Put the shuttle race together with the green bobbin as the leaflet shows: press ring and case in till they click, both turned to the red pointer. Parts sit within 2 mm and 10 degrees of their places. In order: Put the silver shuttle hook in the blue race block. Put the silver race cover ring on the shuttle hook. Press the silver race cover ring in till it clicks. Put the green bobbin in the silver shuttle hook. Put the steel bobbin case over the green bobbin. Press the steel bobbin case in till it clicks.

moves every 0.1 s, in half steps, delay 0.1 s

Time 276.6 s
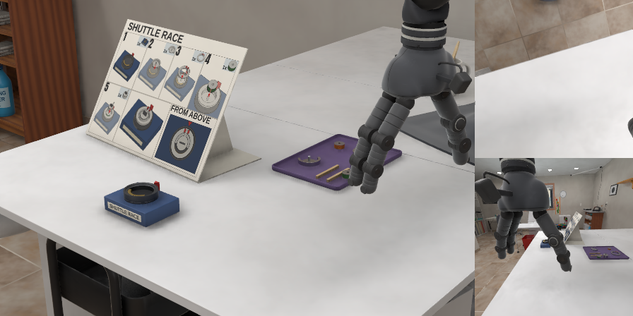C523 R564614515499600500412499452152t500408677i515590678m485590678e660492551

R499498497
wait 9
B502501502
B508504508
B516509517
B523513525
B529517531
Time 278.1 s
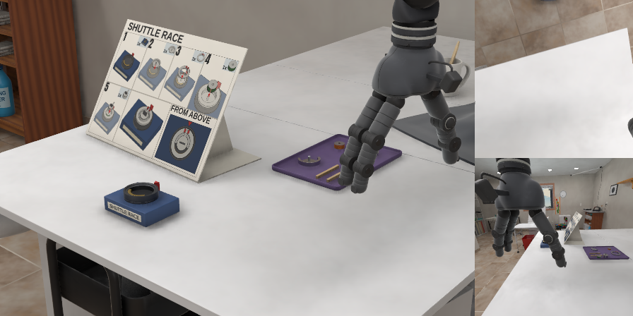C523 R558614514499600500414499450152t500408677i515590678m485590678e652492553

B535521537
B539523542
B542525546
B543526547
B543526547
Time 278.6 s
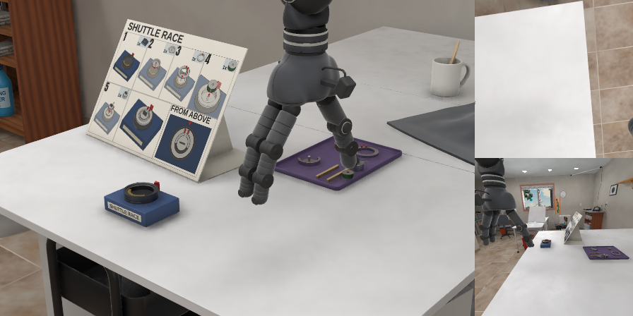C523 R519615509499600499422499438152t500408677i515590678m485590678e607492561

B542525545
B539523541
B534520537
B528516531
B521512523
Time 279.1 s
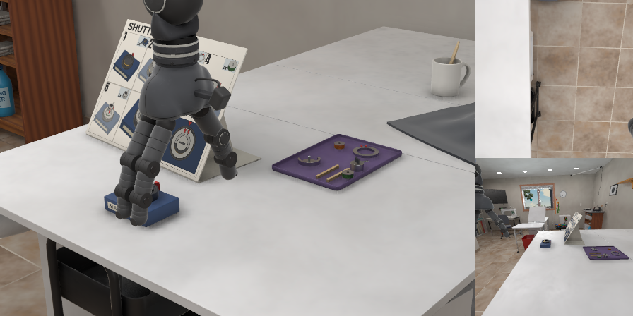C523 R478615497500600499433499426152t500408677i515590678m485590678e557492562

B514508515
B507504507
hold
hold
hold
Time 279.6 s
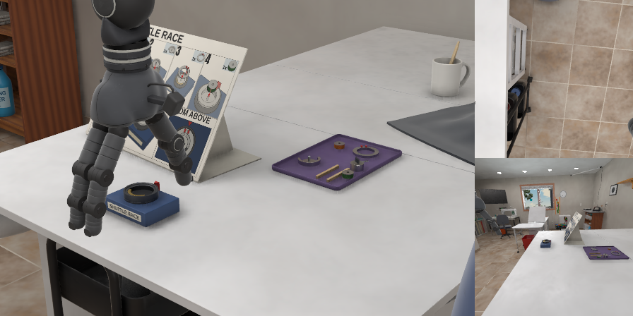C523 R467614491500600499437499423152t500408677i515590678m485590678e542492561

hold
hold
hold
hold
hold
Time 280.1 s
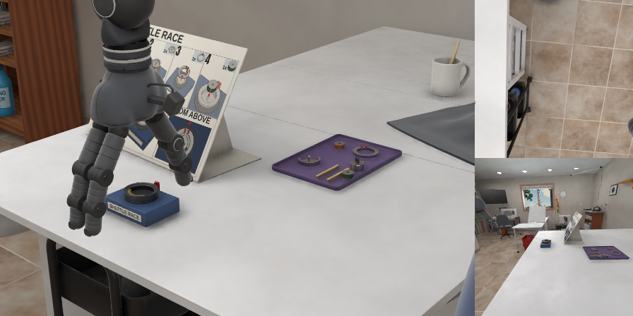C523 R466615492500600499437499423152t500408677i515590678m485590678e542492561

R509502513500502500500t500507500i500493500m500493500
R516506532t500512500i500488500m500488500
R523510555500504500500t500511500i500489500m500489500
R531514569500508500500t500509499i500490499m500490499e551512543
R537516581500508500500t500507500i500489500m500489500e559512546
